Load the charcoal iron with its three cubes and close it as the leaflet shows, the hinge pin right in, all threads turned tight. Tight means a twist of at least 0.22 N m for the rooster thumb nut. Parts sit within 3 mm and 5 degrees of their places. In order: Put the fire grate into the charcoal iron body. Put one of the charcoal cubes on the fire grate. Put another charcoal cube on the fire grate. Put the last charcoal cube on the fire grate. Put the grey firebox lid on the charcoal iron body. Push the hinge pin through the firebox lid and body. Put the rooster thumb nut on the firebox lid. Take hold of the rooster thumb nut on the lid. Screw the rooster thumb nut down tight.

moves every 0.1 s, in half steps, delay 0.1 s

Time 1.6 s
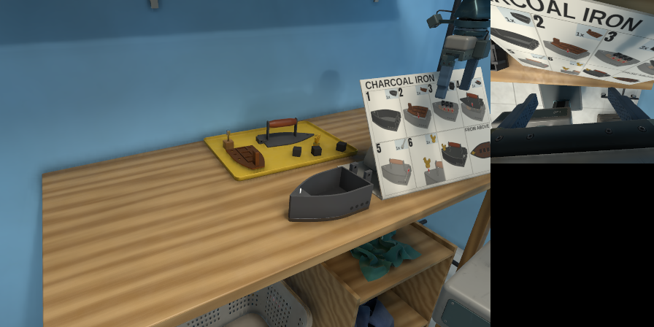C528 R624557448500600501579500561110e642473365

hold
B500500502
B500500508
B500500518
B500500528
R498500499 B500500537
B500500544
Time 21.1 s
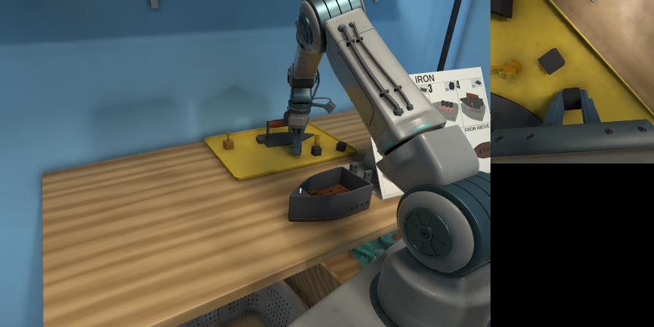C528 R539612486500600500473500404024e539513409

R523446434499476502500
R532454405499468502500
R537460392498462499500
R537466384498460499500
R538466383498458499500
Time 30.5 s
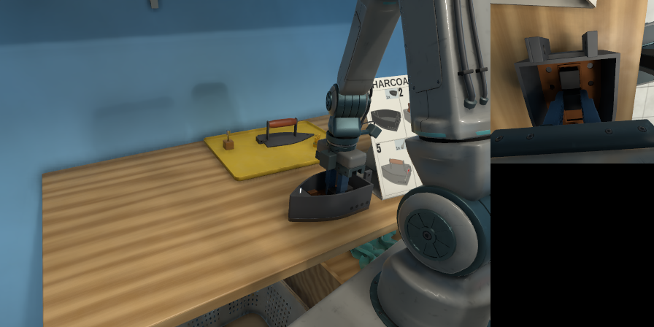C528 R553611419500600500548500412024e556479370

R500500500
hold
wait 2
R500474500
R500446500
R499422502
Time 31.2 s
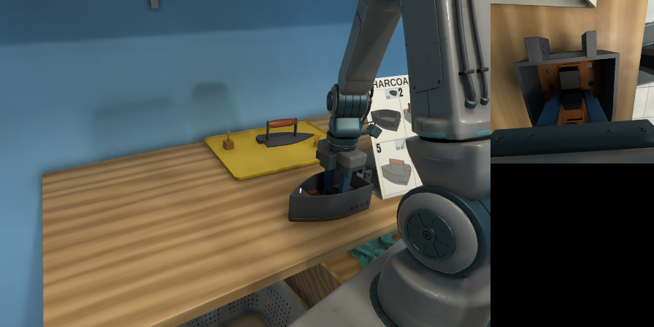C528 R553610419500600500548500412036e556479369

R496418511498504499500
R483434548498516496500
R467456585498530492503
R461478616498540487500
R464488626498544487500
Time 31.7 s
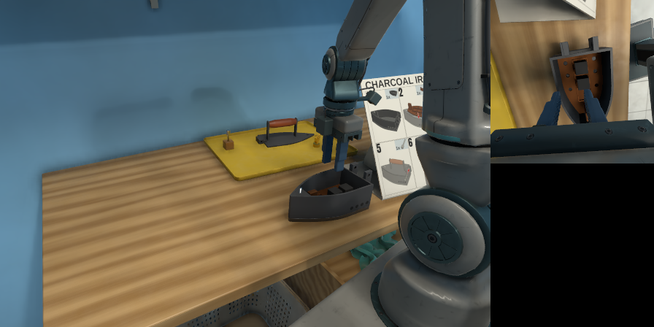C528 R550593428502600500539499408039e558476362

R481494629500546488500
R499502630501550487504
R522510630501552487500
R539518626499554486500
R557524618499552486500
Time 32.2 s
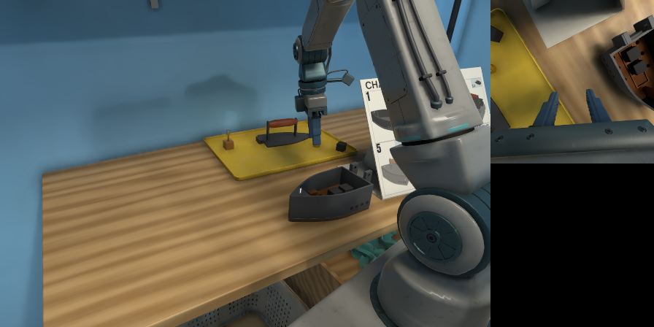C528 R547592460513599495498496400043e543490386

R568530608501550487500
R580536597503546488500
R589538584502542489500
R584538567501534491500
R573532553501528491500
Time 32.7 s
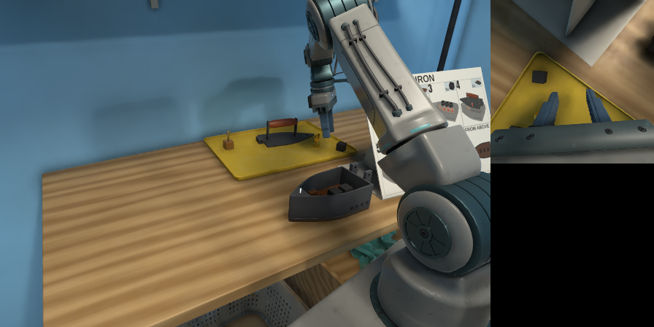C528 R564599486520597487456498410043e543513411

R551524535501520494500
R535516523502512497500
R519508511501506498500
hold
hold
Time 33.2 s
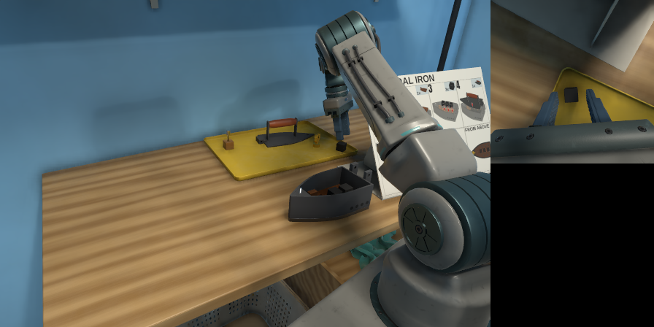C528 R577605495522596484442500419043e549525421

hold
R500518500500502500492
R499536502500502500491
R501542503
R499530502
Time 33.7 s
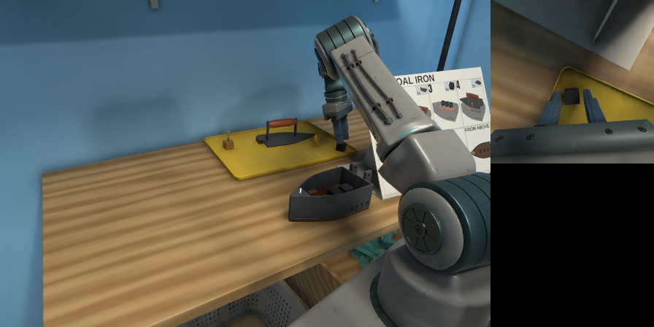C528 R577609495522596484441500419034e549527421

R500518500
R500508500500500500466
hold
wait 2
R500496500
R500476500
